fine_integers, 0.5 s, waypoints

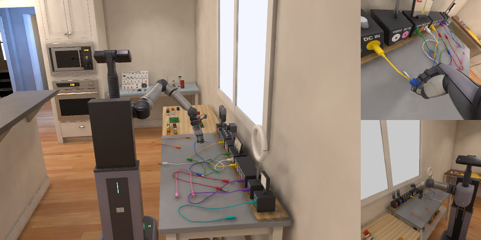R 105 -542 871, 22 -17 -96, -97 -9 -21, 8, tips 14 30 105, 17 51 106, 3 50 105, -11 45 102. Base. Camera -1713 -326 1582, 96 -4 -29, -5 -100 -4
10496,-54222,87119,-22528,21020,-4404,821,1411,2979,10450,1681,5117,10603,331,5003,10513,-1083,4459,10168,0,0,0

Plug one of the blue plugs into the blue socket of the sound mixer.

15276,-54424,87150,-21792,21041,-5050,0,1514,5042,9556,1659,3683,10082,386,4317,10218,-1040,4289,10090,-6,4,-3
